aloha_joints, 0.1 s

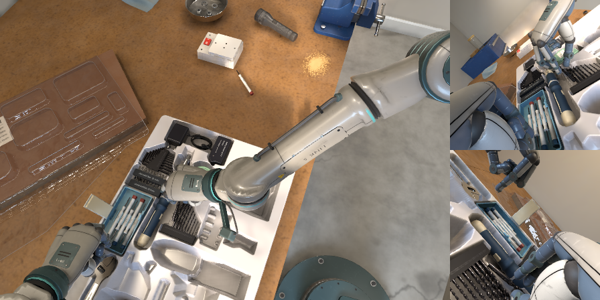R joints 116 9 46 88 45 38 -103, 643 57 85, 24 2 -97, 89 39 22, 12, tips 15 34 122, 23 61 123, 6 61 122, -8 32 78, -18 32 70. L joints 107 17 6 35 62 -83 -73, 702 222 121, 7 -16 -99, -35 92 -17, 0, tips 22 -45 80, 18 -50 119, 6 -36 86, -9 -32 78, -20 -32 71. Torso joints 765. Camera 440 162 738, 25 -36 -90, -84 -54 -2
[1.865, 0.292, 0.112, 0.613, 1.083, -1.446, -1.280, 0.00, 0.022, -0.045, 0.080, 0.018, -0.050, 0.119, 0.006, -0.036, 0.086, -0.009, -0.032, 0.078, -0.020, -0.032, 0.071, 2.018, 0.164, 0.809, 1.543, 0.784, 0.655, -1.796, 0.13, 0.015, 0.034, 0.122, 0.023, 0.061, 0.123, 0.006, 0.061, 0.122, -0.008, 0.032, 0.078, -0.018, 0.032, 0.070, 0.765]

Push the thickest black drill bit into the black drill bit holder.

[1.863, 0.292, 0.113, 0.610, 1.083, -1.447, -1.279, 0.00, 0.021, -0.045, 0.080, 0.018, -0.050, 0.120, 0.006, -0.036, 0.087, -0.009, -0.032, 0.078, -0.020, -0.032, 0.071, 2.010, 0.160, 0.808, 1.537, 0.777, 0.654, -1.790, 0.13, 0.015, 0.034, 0.122, 0.023, 0.061, 0.122, 0.006, 0.061, 0.122, -0.008, 0.032, 0.078, -0.018, 0.033, 0.071, 0.765]
